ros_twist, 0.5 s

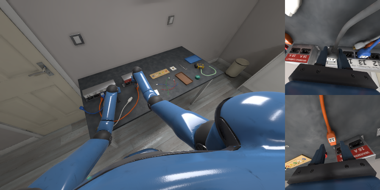R 748 -170 80, 33 -4 -94, 16 99 2, 49. L 699 44 79, 57 -2 -82, 3 100 0, 33. Camera 100 -23 779, 57 -18 -80, -31 -95 0

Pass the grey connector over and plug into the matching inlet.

right_twist: {linear: {x: 0.002, y: -0.005, z: -0.017}, angular: {x: -0.03, y: -0.01, z: 0.01}}
right_gripper: {position: 0.049}
left_twist: {linear: {x: 0.026, y: 0.022, z: -0.069}, angular: {x: 0.00, y: 0.11, z: 0.40}}
left_gripper: {position: 0.000}
